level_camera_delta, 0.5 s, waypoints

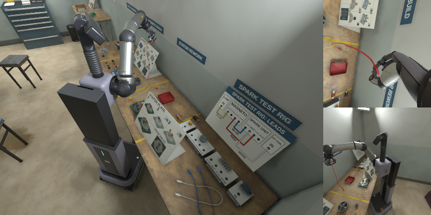R -51 515 1169, 29 83 -47, 43 32 84, 2, tips 15 28 90, 16 48 92, 5 37 53, -9 36 47. Base. Camera 986, 2 73 68, 100 -3 0

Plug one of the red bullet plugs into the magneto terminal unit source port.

R472400444503512512498t502515492i502486491m500500500r500500500 B500500500
